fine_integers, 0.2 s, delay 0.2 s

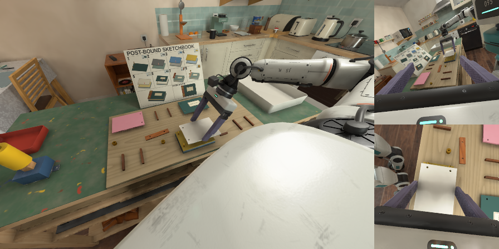R 341 -339 75, 19 45 -87, 92 -39 0, 105. L 439 195 251, -4 -100 -7, -96 6 -27, 128. Base. Head -45 46. Camera 127 -57 460, 49 -49 -72, -70 -71 0
34135,-33911,7483,-23345,-15457,-6105,10486,43920,19547,25115,10708,-14837,13396,12800,0,0,0,-7786,8044

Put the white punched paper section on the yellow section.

34397,-33365,7488,-23359,-15465,-6104,9487,43918,19557,25117,10734,-14834,13409,12800,-1,1,1,-7763,8042
